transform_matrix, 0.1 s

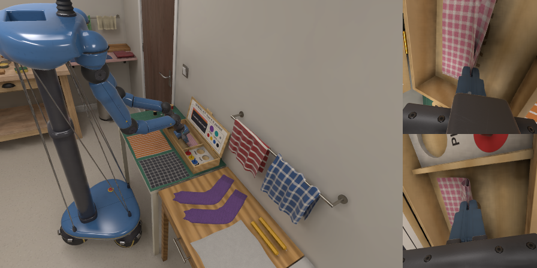R 604 -143 52, 42 0 -91, -91 1 -42, 2. L 607 15 52, 42 0 -91, -91 0 -42, 2. Base. Camera -56 -1277 1108, 45 66 -60, 86 -50 10
right matrix: -0.007 -0.906 0.423 0.604 -1.000 0.008 0.001 -0.143 -0.004 -0.423 -0.906 0.052; gripper: 0.002
left matrix: -0.004 -0.907 0.421 0.607 -1.000 0.005 0.000 0.015 -0.002 -0.421 -0.907 0.052; gripper: 0.002
base: 0.000 0.000 0.000

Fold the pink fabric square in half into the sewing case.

right matrix: -0.008 -0.906 0.423 0.596 -1.000 0.008 0.000 -0.143 -0.003 -0.423 -0.906 0.042; gripper: 0.000
left matrix: -0.004 -0.907 0.420 0.598 -1.000 0.005 0.001 0.015 -0.003 -0.420 -0.907 0.041; gripper: 0.000
